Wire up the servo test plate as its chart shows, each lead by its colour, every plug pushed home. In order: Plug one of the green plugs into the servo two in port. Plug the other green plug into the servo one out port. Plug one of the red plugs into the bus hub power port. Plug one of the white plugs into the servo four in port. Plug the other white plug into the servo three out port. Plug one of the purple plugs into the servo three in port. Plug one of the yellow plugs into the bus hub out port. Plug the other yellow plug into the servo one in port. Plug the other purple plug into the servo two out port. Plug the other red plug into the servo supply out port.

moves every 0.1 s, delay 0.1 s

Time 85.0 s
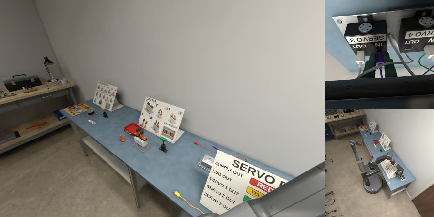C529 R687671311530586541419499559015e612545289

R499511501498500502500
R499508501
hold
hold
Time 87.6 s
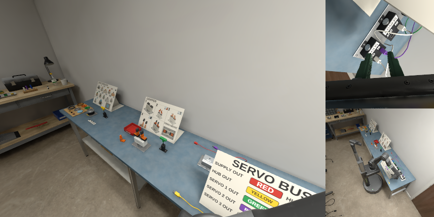C529 R668650287519575563483439578031e600533267

R449488475513526523500
R443493487511521524500
R439498498508516524500
R438503508505510524500
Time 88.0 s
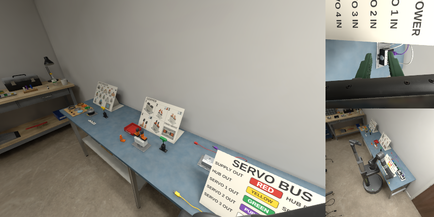C529 R646645276521568570536428560031e588526259

R439506515503506524500
R439508520501502523500
R439509522500498523500
R439509523499496523500
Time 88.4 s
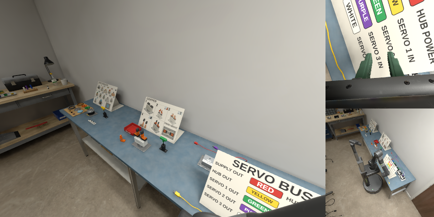C529 R616647283501569572568446550031e581522262

R440508524498495523500
R439508523496495523500
R439507522495494522500
R443505520495494521500
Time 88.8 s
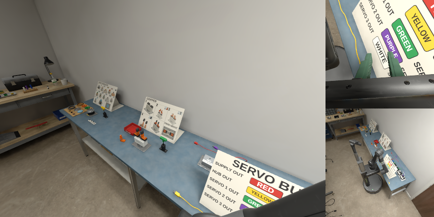C529 R593650292477568570579471554031e582521267

R450504516495494519500
R464503511496495514500
R477502507497497508500
R489501503
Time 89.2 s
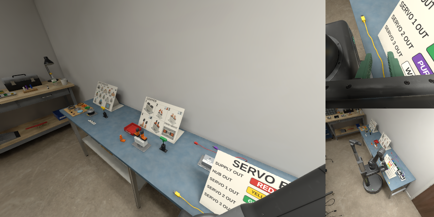C529 R572652299454562563579497561031e586523274

R496500501500499501500
hold
hold
hold
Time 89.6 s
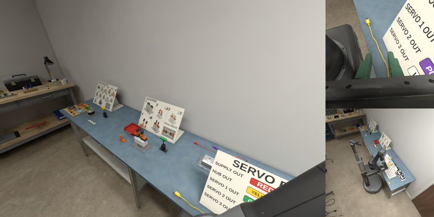C529 R569652300451561561578500563031e587524276

hold
R500501501
hold
hold
hold
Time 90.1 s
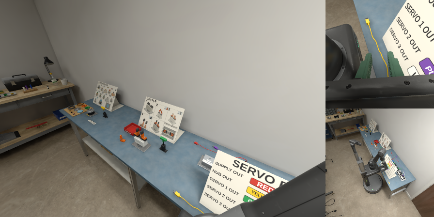C529 R569653300451561561578500563031e587524276

B500503500
B500513500
B500527500
B500540500
B501550500
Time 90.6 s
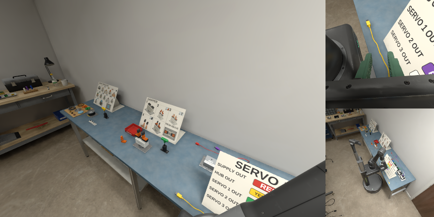C529 R568653300450561562578500563031e586524277

B501556500
B500559500
B500557500
B501552500
